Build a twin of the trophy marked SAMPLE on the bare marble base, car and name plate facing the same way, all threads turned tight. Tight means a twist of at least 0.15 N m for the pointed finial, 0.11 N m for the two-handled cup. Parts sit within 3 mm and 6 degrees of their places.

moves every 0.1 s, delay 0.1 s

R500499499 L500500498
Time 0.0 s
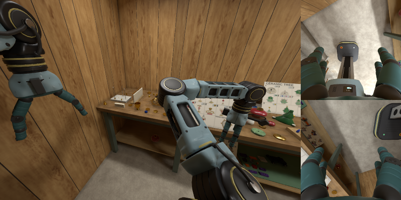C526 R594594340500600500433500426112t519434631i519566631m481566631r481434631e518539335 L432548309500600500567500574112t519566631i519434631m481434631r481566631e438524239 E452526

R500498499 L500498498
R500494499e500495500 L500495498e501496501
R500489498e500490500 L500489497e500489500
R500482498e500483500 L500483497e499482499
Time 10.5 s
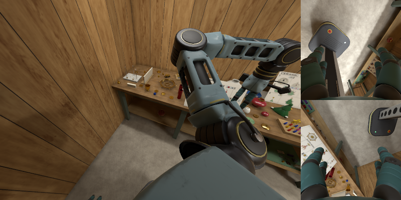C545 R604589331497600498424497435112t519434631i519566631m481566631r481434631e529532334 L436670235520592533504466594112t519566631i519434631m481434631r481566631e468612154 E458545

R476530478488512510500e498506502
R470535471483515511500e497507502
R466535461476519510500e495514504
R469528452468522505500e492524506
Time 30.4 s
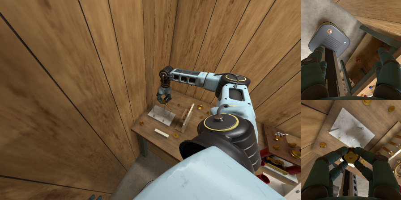C545 R524633378500600500600500506012t520487631i519515631m481515631r481484631e579565327 L436670235521592533504466594112t519566631i519434631m481434631r481566631e468612154 E458545

R519504512500509500500
R519504512500508500500
R515503509501507500500
R509501504
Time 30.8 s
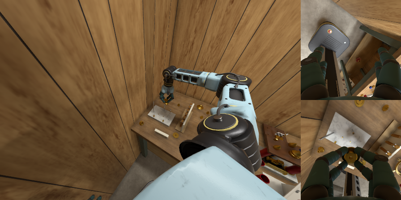C545 R529635382500600499600500497012t520487631i519515631m481515631r481484631e580565327 L436670235521592533504466594112t519566631i519434631m481434631r481566631e468612154 E458545

hold
hold
hold
hold
R500501504
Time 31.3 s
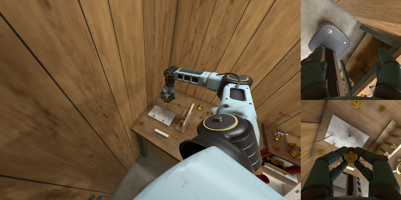C545 R531635383500600500600500494012t520487631i519515631m481515631r481484631e581565327 L436670235521592533504466594112t519566631i519434631m481434631r481566631e468612154 E458545

R500504511
R499510521
R499515528500500500500
R499517524
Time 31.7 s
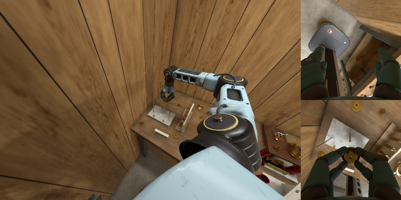C545 R531637388500600500600500494012t520487631i519515631m481515631r481484631e578567328 L436670235520592533504466594112t519566631i519434631m481434631r481566631e468612154 E458545

R499516515
R500510506
hold
hold
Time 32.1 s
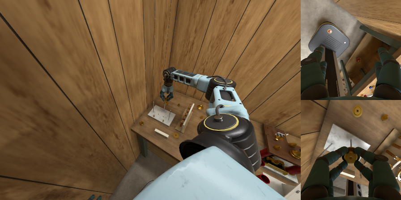C545 R531642393500600500600500494012t520487631i519515631m481515631r481484631e572571330 L436670235521592533504466594112t519566631i519434631m481434631r481566631e468612154 E458545

hold
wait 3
R499500498
R499501498
R499503498
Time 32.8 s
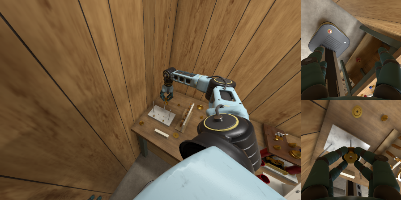C545 R531642393500600500600500494012t520487631i519515631m481515631r481484631e572571330 L436670235521592533504466594112t519566631i519434631m481434631r481566631e468612154 E458545

R500504499
R500505499
R500505499
R500505498
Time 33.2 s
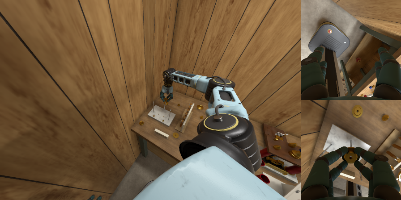C545 R531644393500600500600500494012t520487631i519515631m481515631r481484631e572572331 L436670235521592533504466594112t519566631i519434631m481434631r481566631e468612154 E458545

R500505498
R500505498
R500505499
hold
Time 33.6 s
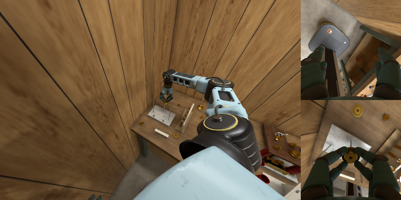C545 R531646393500600500600500494012t520487631i519515631m481515631r481484631e571572331 L436670235521592533504466594112t519566631i519434631m481434631r481566631e468612154 E458545

hold
R500500498
hold
hold
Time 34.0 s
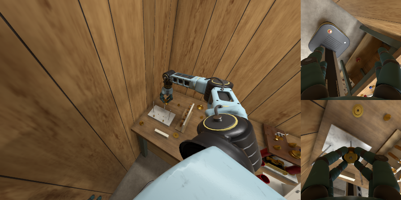C545 R531647393500600500600500494012t520487631i519515631m481515631r481484631e571573331 L436670235521592533504466594112t519566631i519434631m481434631r481566631e468612154 E458545

hold
R499504499
R500511499
R500523499
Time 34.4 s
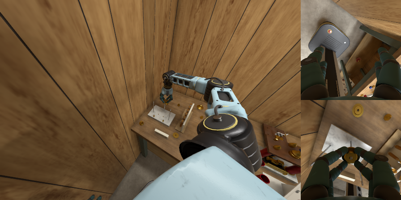C545 R531648393500600500600500494012t520487631i519515631m481515631r481484631e571573331 L436670235521592533504466594112t519566631i519434631m481434631r481566631e468612154 E458545

R500532498
R499538498
R500538498
R500532498
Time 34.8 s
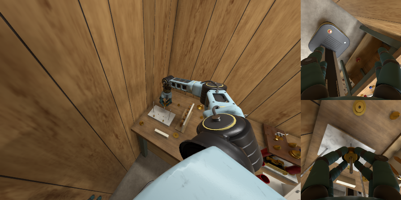C545 R531659393500600500600500494012t520487631i519515631m481515631r481485631e568577331 L436670235520592533504466594112t519566631i519434631m481434631r481566631e468612154 E458545

R500524498
R500514498
hold
R500501499
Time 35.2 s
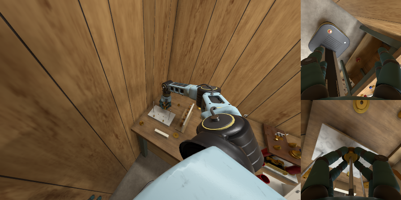C545 R531667393500600500600500494012t520487631i519515631m481515631r481484631e564581331 L436670235521592533504466594112t519566631i519434631m481434631r481566631e468612154 E458545

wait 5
R499498500
hold
hold
hold
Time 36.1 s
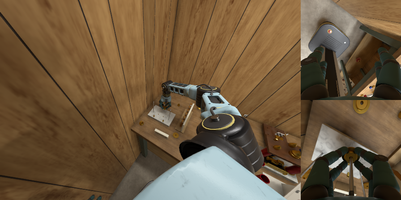C545 R531667393500600500600500494012t520487631i519515631m481515631r481485631e564582331 L436670235520592533504466594112t519566631i519434631m481434631r481566631e468612154 E458545

R500499499t499508497i500485494m500485494r500515494
Rt499500499i500495497m500495497r500506497
Rt499491500i500506499m500506499r500495499
Rt499488501i500510500m500510500r500491500
Rt499489501i500511501m500511500r500489500
Rt499495500i500506500m500506500r500493500
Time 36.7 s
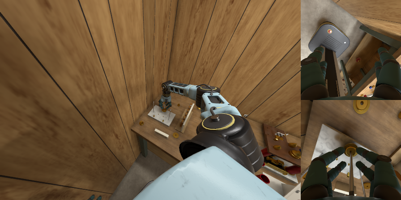C545 R531667393500600500600500494027t519478631i519521631m481521631r481479631e564582331 L436670235521592533504466594112t519566631i519434631m481434631r481566631e468612154 E458545

Ri500502500r500497500
hold
R500496499
R500492499
R500482499
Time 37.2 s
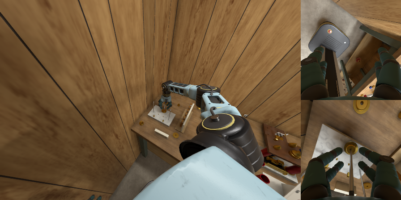C545 R531667393500600500600500494034t518475631i519525631m481525631r481475631e564581331 L436670235521592533504466594112t519566631i519434631m481434631r481566631e468612154 E458545

R500470498
R500457498
R500447499
R498444502
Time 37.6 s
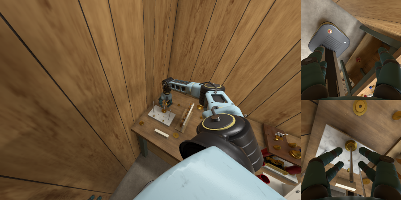C545 R531659393500600501600500494034t518475631i519525631m481525631r481475631e568578331 L436670235521592533504466594112t519566631i519434631m481434631r481566631e468612154 E458545

R497447506
R496457509
R496469509
R497481506
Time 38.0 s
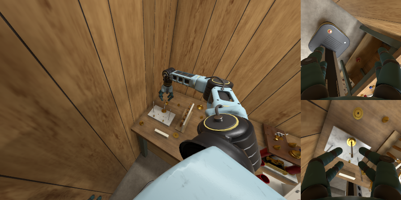C545 R530642395500600501600500494034t518475631i519525631m481525631r481475631e570572331 L436670235521592533504466594112t519566631i519434631m481434631r481566631e468612154 E458545

hold
hold
hold
hold
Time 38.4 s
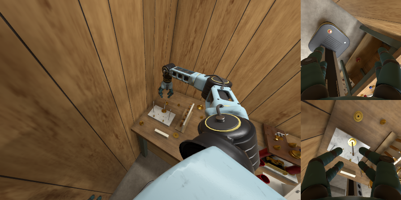C545 R529637397500600500600500494034t518475631i519525631m481525631r481475631e569571332 L436670235521592533504466594112t519566631i519434631m481434631r481566631e468612154 E458545

B500499500
B503492500
B508478500
B514465500
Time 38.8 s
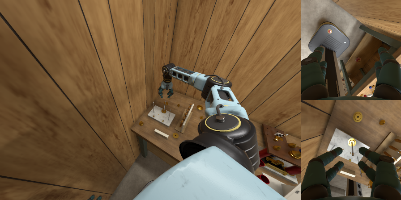C545 R529637397500600501600500494034t518475631i519525631m481525631r481475631e569571333 L436670236521592533504465594112t519566631i519434631m481434631r481566631e469612155 E458545

B517457500
B517457499
B513464499
B508478500
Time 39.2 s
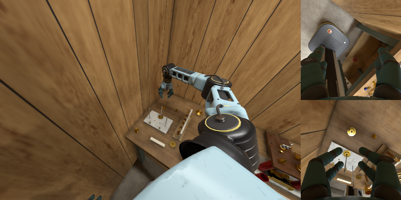C545 R529638396500600500600500494034t518475631i519525631m481525631r481475631e567571329 L436670234520592533504466594112t519566631i519434631m481434631r481566631e467612150 E458545

hold
hold
hold
hold
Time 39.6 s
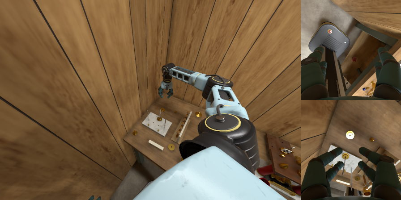C545 R529636396500600501600500494034t518475631i519525631m481525631r481475631e570571333 L436670234521592533504465594112t519566631i519434631m481434631r481566631e469612154 E458545

hold
hold
hold
hold
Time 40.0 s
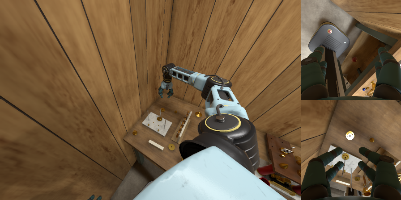C545 R529638397500600500600500494034t518475631i519525631m481525631r481475631e569571331 L436670235520592533504466594112t519566631i519434631m481434631r481566631e468612153 E458545

hold
hold
hold
hold
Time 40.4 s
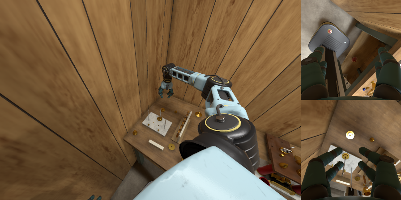C545 R529637397500600500600500494034t518475631i519525631m481525631r481475631e569571332 L436670235521592533504466594112t519566631i519434631m481434631r481566631e468612154 E458545

R500502498e500503500 L500503499e500503500
R500508498e500509500 L500509498e500509500
R500516498e500518500 L500518498e500518500
R500525499e499525500 L500526499e500524500
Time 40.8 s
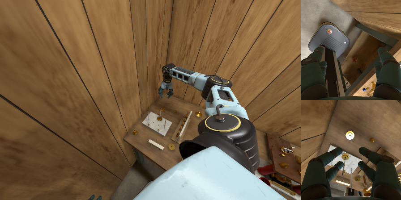C545 R529638397500600500600500494034t518475631i519525631m481525631r481475631e569571332 L436670235521592533504466594112t519566631i519434631m481434631r481566631e468611154 E458545

R500532499e499529500 L500532499e499527501
R500531499e499528500 L500531499e500527500
R500528498e500527500 L500529499e500527500
R500524498e500526500 L500526498e500527500
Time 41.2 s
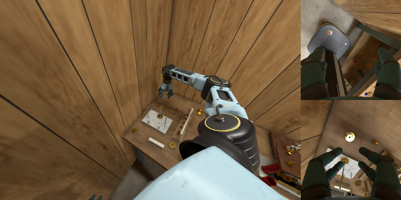C545 R529639397500600500600500494034t518475631i519525631m481525631r481475631e569571332 L436672235521592533504466594112t519566631i519434631m481434631r481566631e468611154 E458545

R500525498e500527500 L500527498e500527500
R500526499e500527500 L500527499e500527500
R500526499e499527500 L500527499e500527500
R500525499e500527500 L500526499e500527500
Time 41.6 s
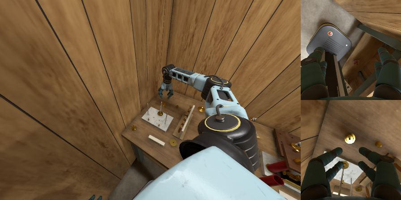C545 R529639397500600500600500494034t518475631i519525631m481525631r481475631e569571332 L436672235521592533504466594112t519566631i519434631m481434631r481566631e468611154 E458545

R500525499e500527500 L500526499e500527500
R500524498e500527500 L500525499e500527500
R500520499e501525500 L500521499e500527500
R500513499e501518500 L500513499e500520500
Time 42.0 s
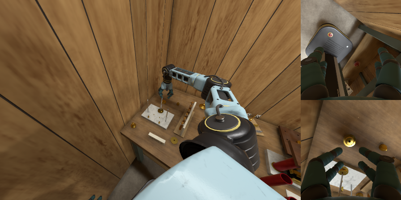C545 R529639397500600500600500494034t518475631i519525631m481525631r481475631e569571332 L436672235521592533504466594112t519566631i519434631m481434631r481566631e468611154 E458545

R500505499
hold
hold
hold
hold
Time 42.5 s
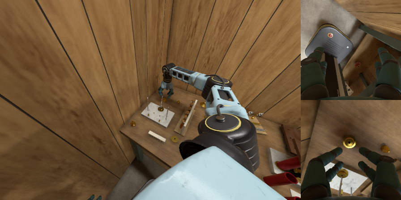C545 R529637397500600500600500494034t518475631i519525631m481525631r481475631e569571332 L436670235521592533504466594112t519566631i519434631m481434631r481566631e468612154 E458545

R499503500
R499507502
R498514506
R497519509
R497519509
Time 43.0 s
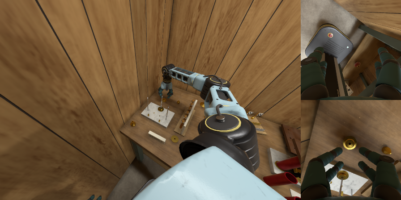C545 R529639398500600500600500494034t518475631i519525631m481525631r481475631e567572333 L436670235520592533504466594112t519566631i519434631m481434631r481566631e468612154 E458545

R497515506
R499508503
hold
hold
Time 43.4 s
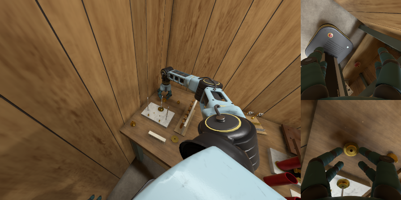C545 R528645400500600500600500494034t518475631i519525631m481525631r481475631e563575334 L436670235521592533504466594112t519566631i519434631m481434631r481566631e469612154 E458545

hold
R500503500
R500507500
R500514500
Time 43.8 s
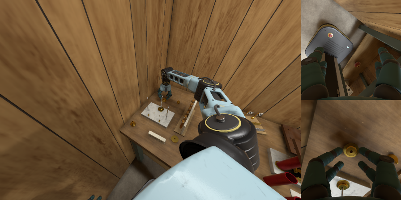C545 R528646401500600500600500494034t518475631i519525631m481525631r481475631e562575334 L436670235521592533504466594112t519566631i519434631m481434631r481566631e468612154 E458545

R500518500
R501518499
R500514499
R500508499
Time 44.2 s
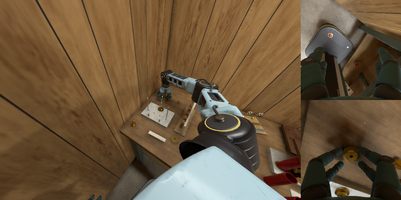C545 R528652401500600500600500494034t518475631i519525631m481525631r481475631e560577334 L436670235521592533504466594112t519566631i519434631m481434631r481566631e468612154 E458545

hold
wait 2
Rt500505500i500495500m500495500r500506500
Rt500511500i500489500m500489500r500512500
Rt500511500i500489500m500489500r500512500
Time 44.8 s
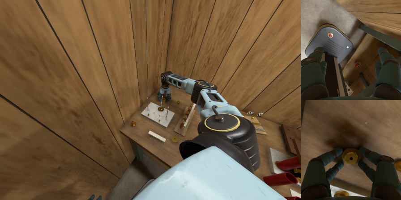C545 R528653401500600500600500494032t518476631i519524631m481524631r481476631e559578334 L436670235521592533504466594112t519566631i519434631m481434631r481566631e468612154 E458545

Rt500505500i500495500m500495500r500505500
Rt500501499i500496498m500496498r500505498
Rt500507498i500489496m500489496r500511496
Rt500508497i500488496m500488496r500512495
Ri500488496m500488496r500513496
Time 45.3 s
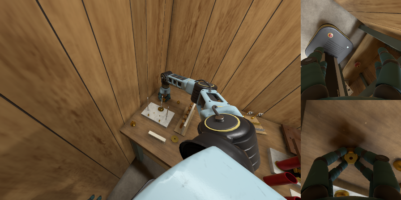C545 R528653401500600500600500494015t518485630i519516630m481516630r481485631e559578334 L436670235521592533504466594112t519566631i519434631m481434631r481566631e468612154 E458545

Rt500508497i500486495m500486495r500514495
Rt500509496i500485494m500485494r500515494
Rt500510496i500484494m500484494r500516493 L500500499
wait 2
R500495499
R500487499
R500473499
R500459498
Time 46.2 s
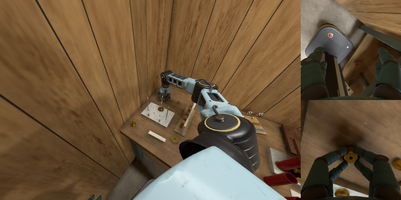C545 R528651401500600500600500494014t519485630i519515631m481516631r481485631e560578334 L436670235521592533504466594112t519566631i519434631m481434631r481566631e468612154 E458545

R500447498
R500439498
R497437495
R493438490
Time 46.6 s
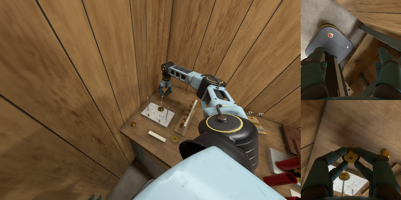C545 R528634401500600501600500494013t520486630i519515631m481515631r481485631e564572334 L436670235521592533504466594112t519566631i519434631m481434631r481566631e468612154 E458545

R483445479
R475454469
R467465459
R463472454
